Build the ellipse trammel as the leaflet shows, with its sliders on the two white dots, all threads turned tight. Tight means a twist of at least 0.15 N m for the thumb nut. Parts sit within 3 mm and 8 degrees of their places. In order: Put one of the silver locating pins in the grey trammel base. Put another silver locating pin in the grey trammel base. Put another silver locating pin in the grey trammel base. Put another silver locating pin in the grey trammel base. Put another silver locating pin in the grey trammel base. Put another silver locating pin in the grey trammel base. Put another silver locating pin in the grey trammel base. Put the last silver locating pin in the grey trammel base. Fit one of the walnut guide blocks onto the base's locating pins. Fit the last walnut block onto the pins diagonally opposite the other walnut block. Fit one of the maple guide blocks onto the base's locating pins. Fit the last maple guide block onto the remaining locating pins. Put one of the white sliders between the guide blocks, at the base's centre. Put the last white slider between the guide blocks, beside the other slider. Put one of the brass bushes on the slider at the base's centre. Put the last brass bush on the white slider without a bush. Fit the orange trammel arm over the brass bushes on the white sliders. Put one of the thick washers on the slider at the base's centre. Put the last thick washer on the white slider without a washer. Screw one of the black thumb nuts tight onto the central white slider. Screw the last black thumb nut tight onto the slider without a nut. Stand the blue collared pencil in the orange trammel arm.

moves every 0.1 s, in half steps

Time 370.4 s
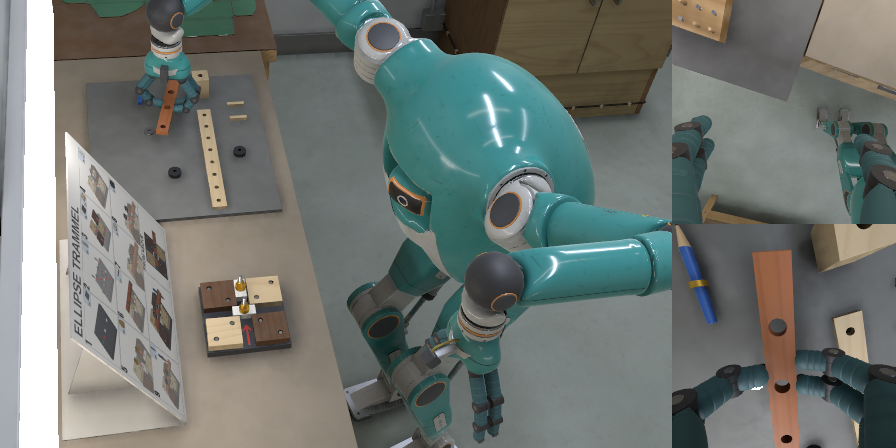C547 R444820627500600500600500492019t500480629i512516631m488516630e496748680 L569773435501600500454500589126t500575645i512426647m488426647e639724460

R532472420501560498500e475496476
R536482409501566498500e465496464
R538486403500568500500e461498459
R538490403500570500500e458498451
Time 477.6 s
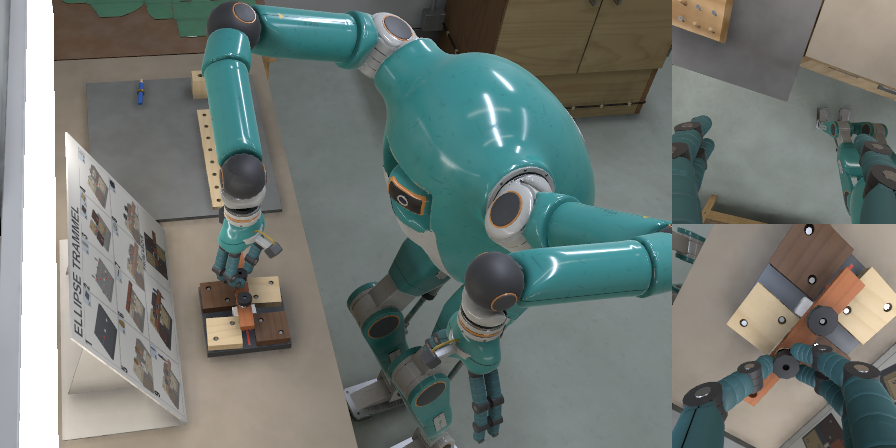C547 R488814516500600500432500427015t500483646i512514646m488517647e479738588 L569773435501600500454500589126t500575645i512426647m488426647e639724460

R500502500502608501500
R500500500502608501500
R501500498500610500500e512478495
R501500498500610500500
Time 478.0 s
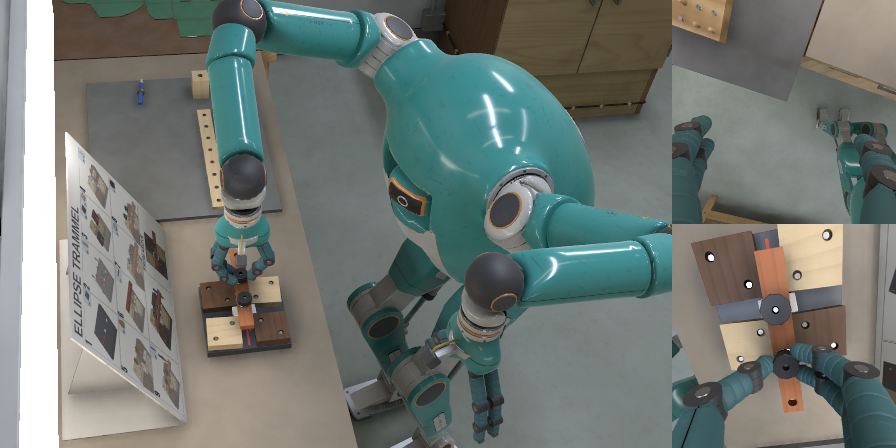C547 R488815516500600500400500501015t500483646i512514646m488517647e481733587 L569773435501600500454500589126t500575645i512426647m488426647e639724460

R501500498502608501500e518474492
R501502498502608501500
R501502498500608500500
R498500499500608500500e521474491
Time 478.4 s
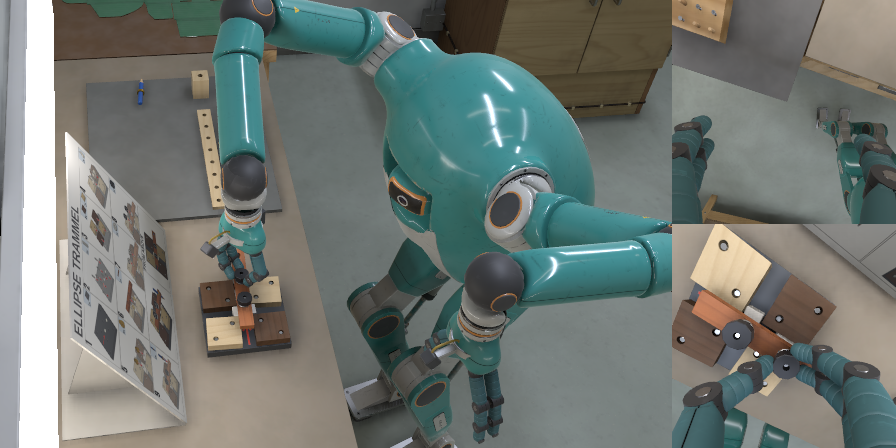C547 R488814515500600500433500574015t500483646i512514646m488517647e485729585 L569773435501600500454500589126t500575645i512426647m488426647e639724460

R500502500500584500500
R501502498500540500500
R500500500500510500500
hold
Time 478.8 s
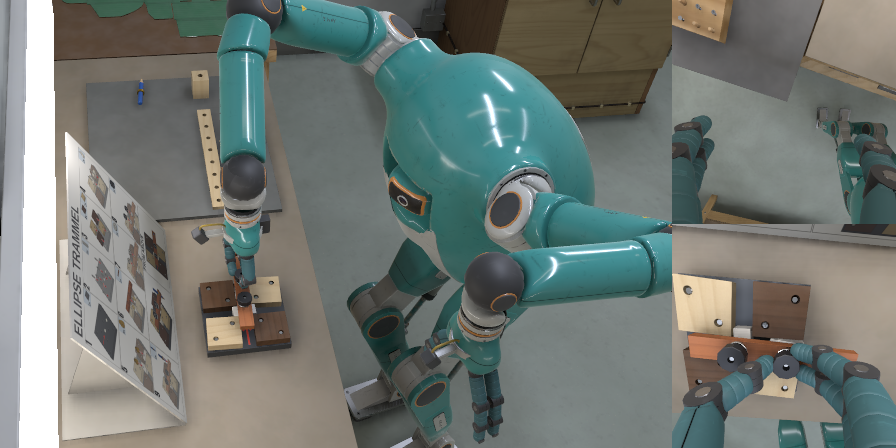C547 R488814515500600500466500594015t500483646i512514646m488517647e487726584 L569773435501600500454500589126t500575645i512426647m488426647e639724460

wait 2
Rt500505498i500497499m500496499
Rt500501500i500499500m500499500
Rt500498500i500502500m500502500
Rt500497500i500503500m500503500
Rt500496500i500504500m500504500
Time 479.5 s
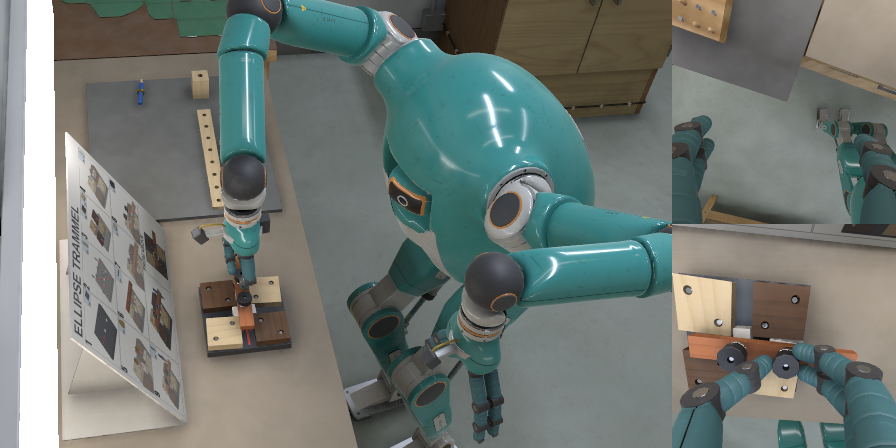C547 R488814515500600500465500594020t500481646i512516646m488520647e487726584 L569773435501600500454500589126t500575645i512426647m488426647e639724460

Ri500504500
Rm500501500
hold
R500500500500476500500i500501500
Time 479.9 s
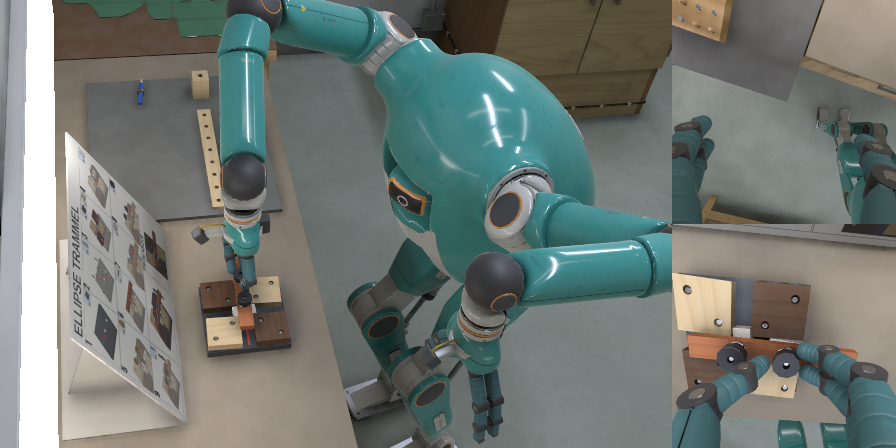C547 R488815515500600500463500593025t500478646i512520646m488522647e487726584 L569773435501600500454500589126t500575645i512426647m488426647e639724460

R500500500500432500500i500501500
R502500501500402500500t500500499i500501500e482522508
R502500501500392500500
R502500501498392499500e484520510
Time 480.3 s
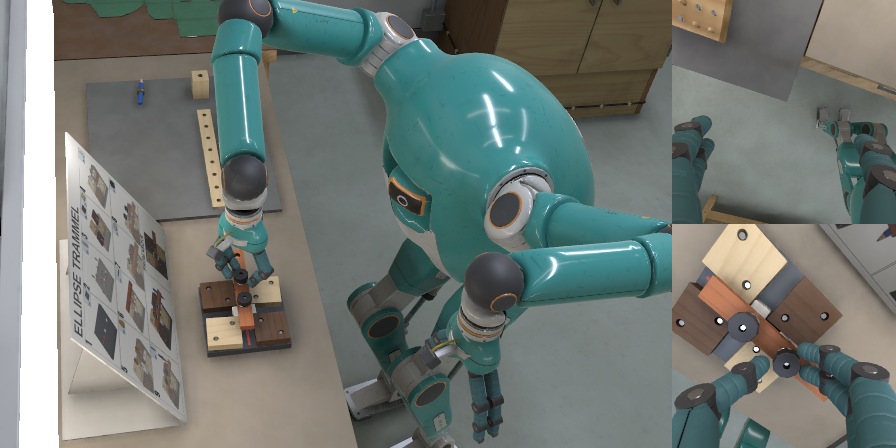C547 R488815515500600500411500545026t500478645i512521646m488522647e484730586 L569773435501600500454500589126t500575645i512426647m488426647e639724460

R500500503498392499500
R500500503500392500500
R499500502500392500500e488522505
R499498502498390499500
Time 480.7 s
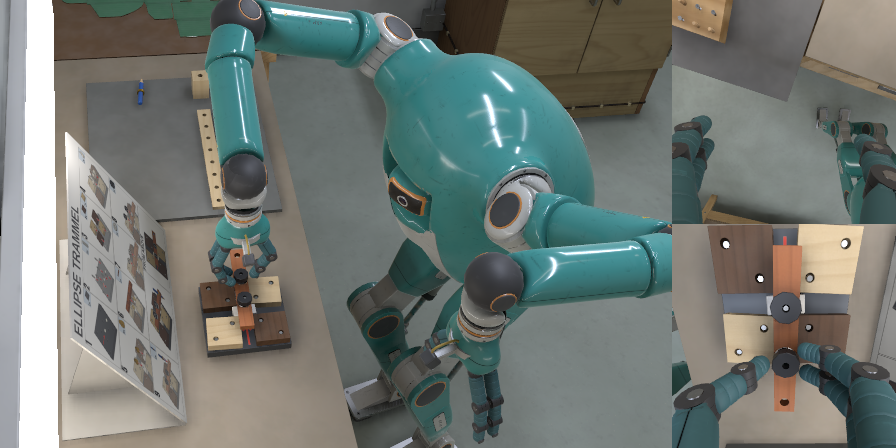C547 R488815516500600500406500465026t500478645i512521646m488522647e480735588 L569773435501600500454500589126t500575645i512426647m488426647e639724460

R499500502500392500500e488520508
R499500502500392500500
R500500500500392500500e492520501
R499500502500392500500e493516502
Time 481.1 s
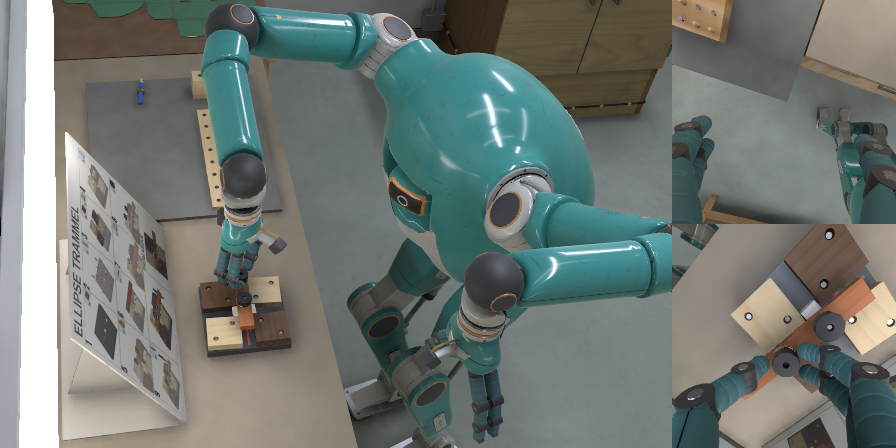C547 R488814516500600500462500407026t500478645i512521646m488522647e478740589 L569773435501600500454500589126t500575645i512426647m488426647e639724460

R500500500500392500500
R498500499500390500500e494516500
R497500500501390498500
R498498499501392498500e496516499
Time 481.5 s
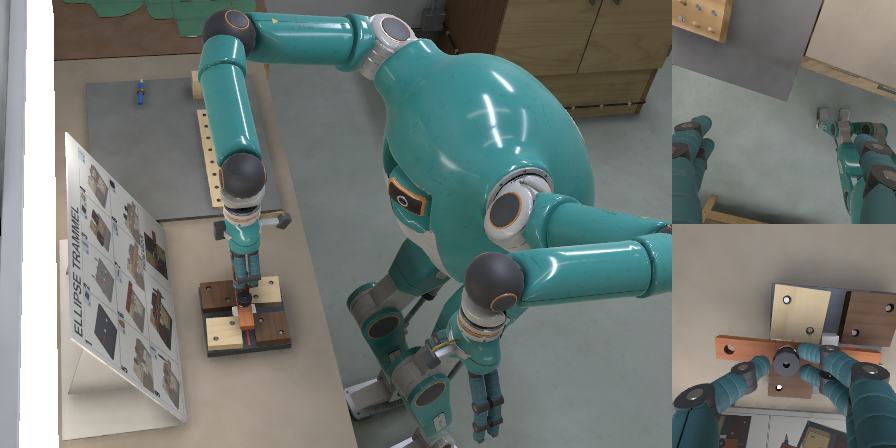C547 R488814516500600501543501410026t500478645i512521646m488522647e477743589 L569773435501600500454500589126t500575645i512426647m488426647e639724460

R498502499498392499500
R498500499498390499500e496512502
R498500499500392500500
R501500498500392500500
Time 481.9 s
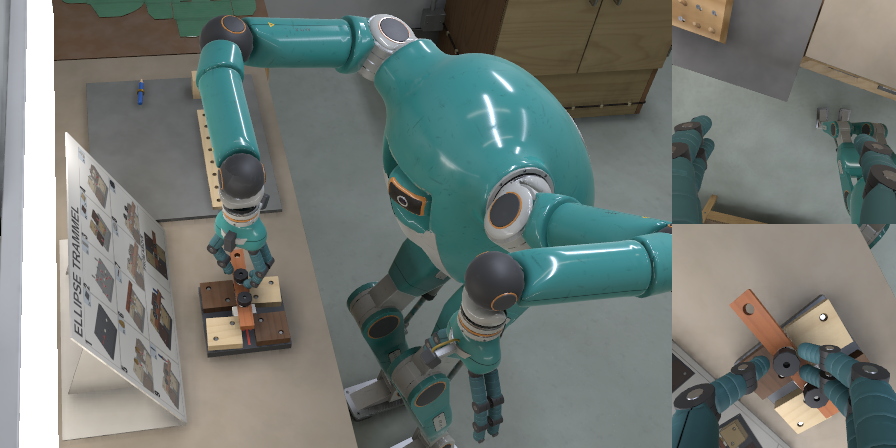C547 R488814516500600501595500470026t500478645i512521646m488522647e476747589 L569773435501600500454500589126t500575645i512426647m488426647e639724460

R501500498500392500500e497512500
R500500500500392500500
R500500500500392500500e498508499
R501500498500392500500
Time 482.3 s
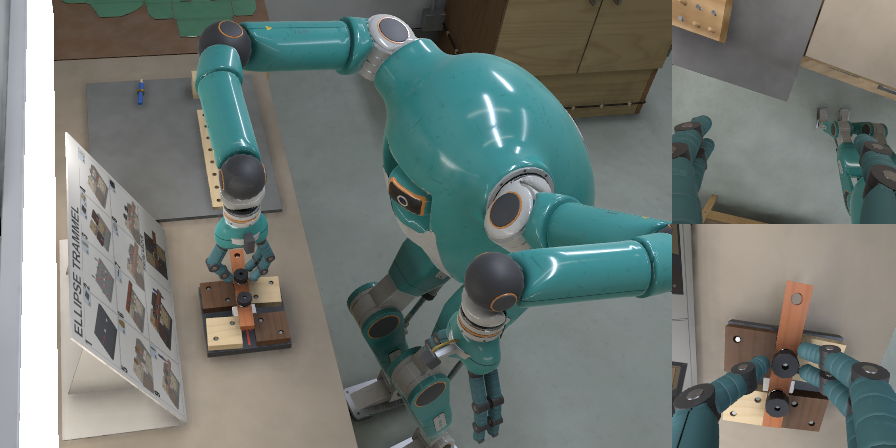C547 R488814516499600501587500550026t500478645i512521646m488522647e475749589 L569773435501600500454500589126t500575645i512426647m488426647e639724460

R500498497498390499500
R501500498500390500500e498510499
R500500500500392500500
R503500500500418500500t500504500i500495500m500494499
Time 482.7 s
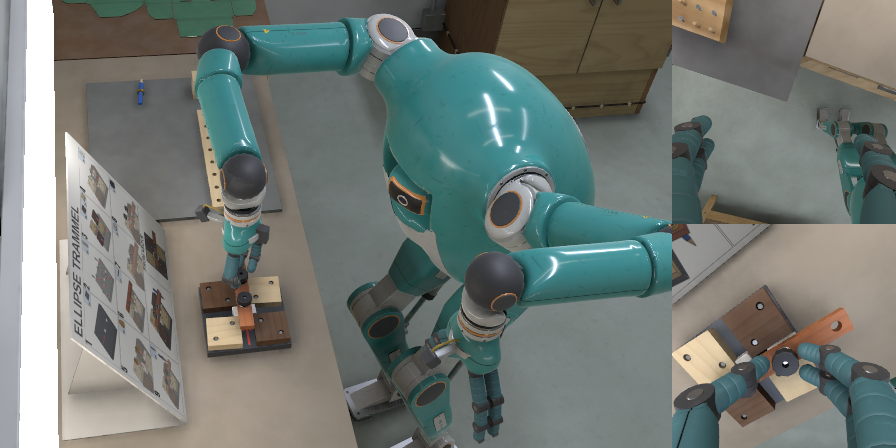C547 R488814515500600500524500597026t500478645i512521646m488522647e474752589 L569773435501600500454500589126t500575645i512426647m488426647e639724460

R500502500500460500500
Rt500504500i500495500m500494499
R500500500t500499500i500495500m500499500
Rt500502499i500499499m500499499
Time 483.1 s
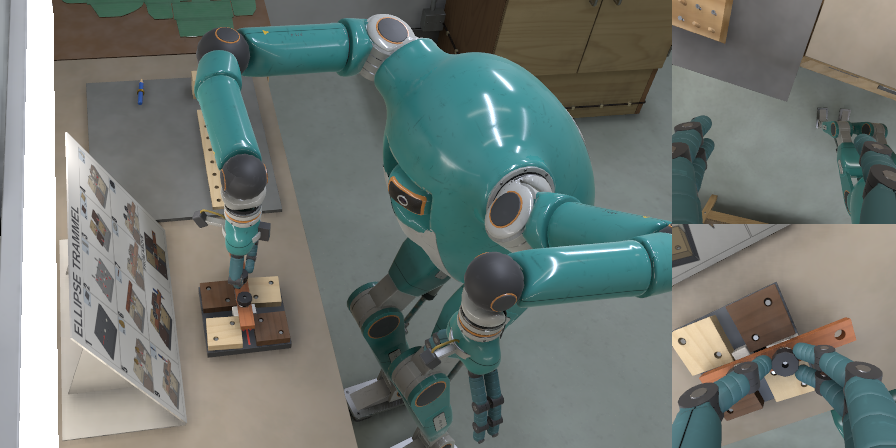C547 R488814515499600500514500599020t500480646i512516647m488518647e474753589 L569773435501600500454500589126t500575645i512426647m488426647e639724460

Rt500506498i500497499m500496499
Rt500507498
Rt500505498
R500500500500524500500t500505499i500496499m500496499e500494503
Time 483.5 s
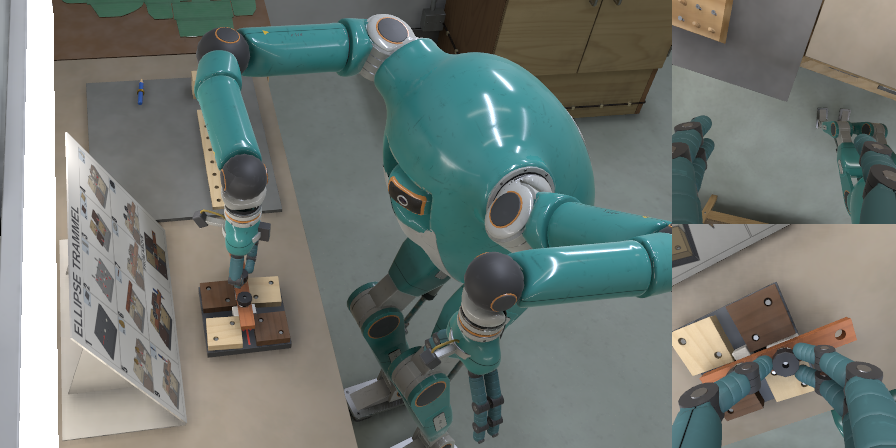C547 R488814515499600500517500599018t500482645i512516647m488517647e474753589 L569773435501600500454500589126t500575645i512426647m488426647e639724460

R499500502500568500500t500505498
R499500502500598500500m500495498e502488501
R499500502500608500500t500506498
R499500502500610500500t500507498i500495498m500494498e503486500
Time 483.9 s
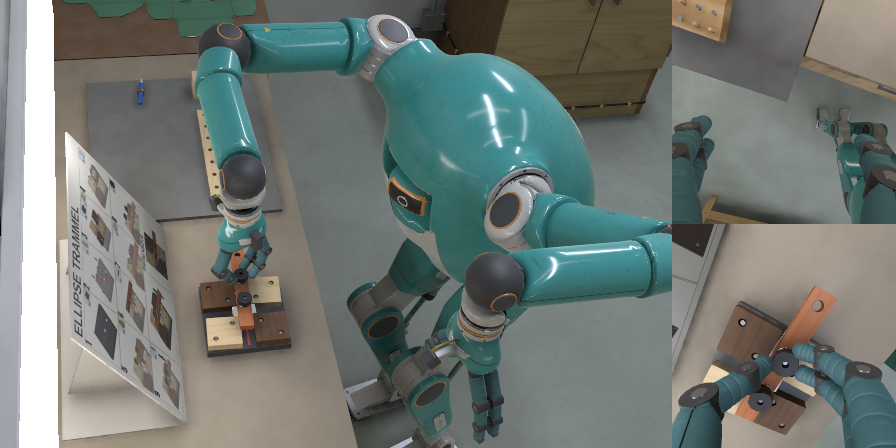C547 R488814516500600500571500570017t500482645i512516647m488517646e475751589 L569773435501600500454500589126t500575645i512426647m488426647e639724460

R499500502500608500500
R500500500500608500500t500508497i500494498m500493498
R500500500500610500500e503486500
R499500502502610501500
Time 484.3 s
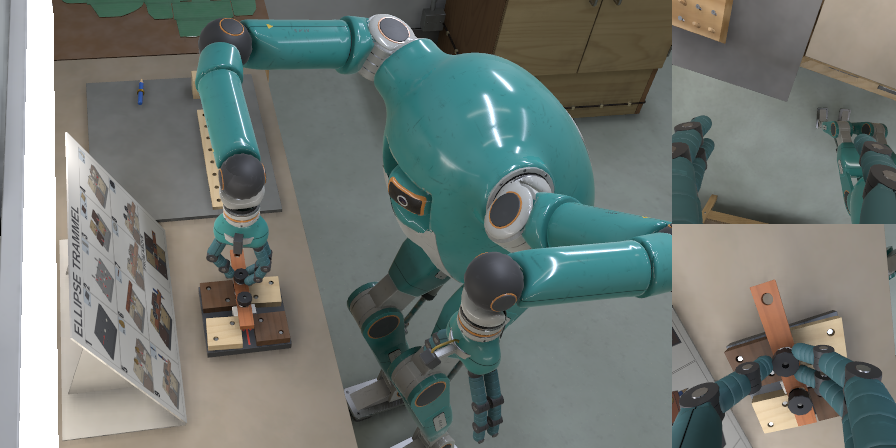C547 R488814516500600501599500485016t500482645i512515646m488517646e475748589 L569773435501600500454500589126t500575645i512426647m488426647e639724460

R500500503502608501500
R502500501500608500500e504484501
R500500500500610500500
R502500501500610500500e506482500
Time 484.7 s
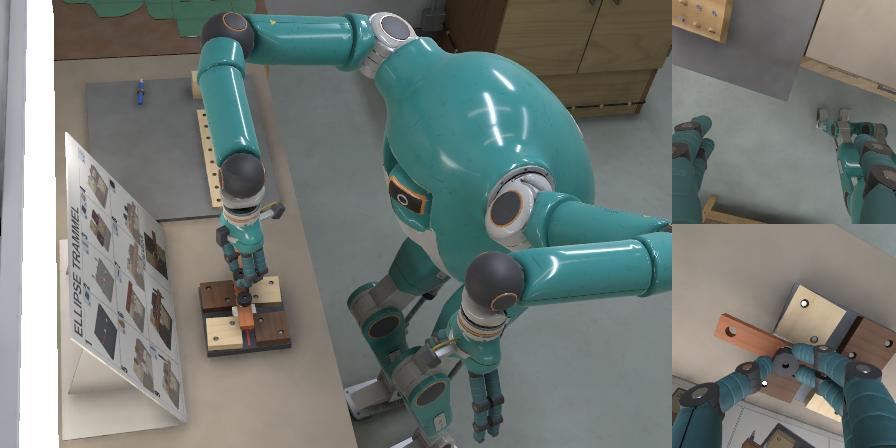C547 R488814516500600501555500417016t500482645i512515646m488517646e476745589 L569773435501600500454500589126t500575645i512426647m488426647e639724460

R502502501500610500500
R502500501500608500500
R503500500500608500500e508478497
R503502500502608501500
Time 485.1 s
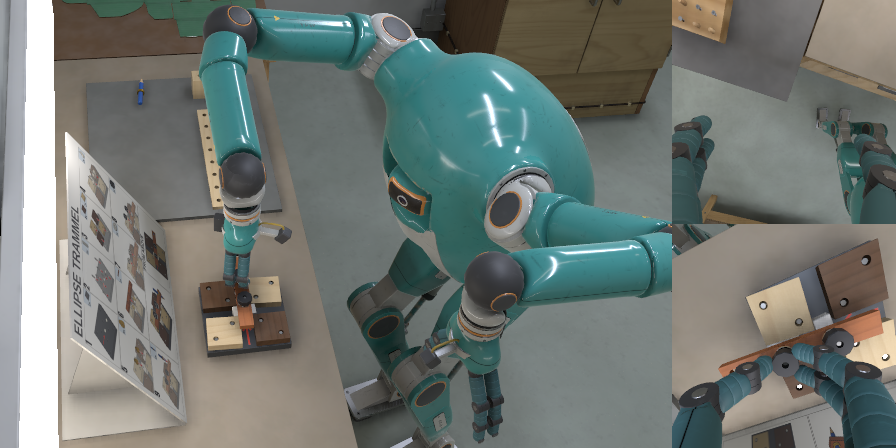C547 R488814516500600500476500403016t500482645i512515646m488517646e477741589 L569772435500600500454500589126t500575645i512426647m488426647e639724460

R503500497502610501500
R501502498500610500500e510482495
R501502498500608500500
R501500498500608500500
